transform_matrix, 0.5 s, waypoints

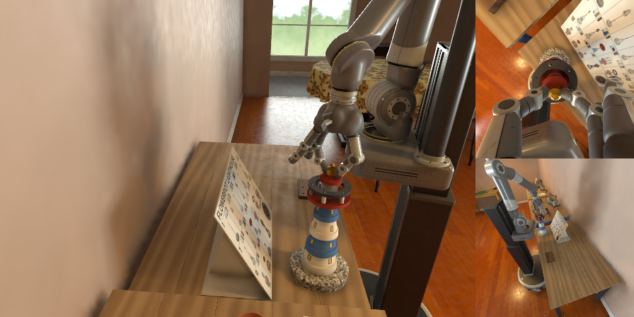R 190 313 348, 1 1 -100, 89 -45 0, 19, tips 0 -22 175, 30 103 173, 0 20 176, -30 95 176. Base. Camera 158 1155 759, 29 -85 -43, -94 -33 1
matrix: 0.448 0.894 0.008 0.190 0.894 -0.448 0.009 0.313 0.012 0.003 -1.000 0.348; gripper: 0.019; thumb: 0.000 -0.022 0.175; index: 0.030 0.103 0.173; middle: 0.000 0.020 0.176; ring: -0.030 0.095 0.176
base: 0.000 0.000 0.000

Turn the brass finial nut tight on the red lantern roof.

matrix: 0.453 0.891 0.004 0.190 0.891 -0.453 0.010 0.312 0.011 0.000 -1.000 0.348; gripper: 0.024; thumb: 0.000 -0.025 0.175; index: 0.030 0.102 0.175; middle: 0.000 0.023 0.177
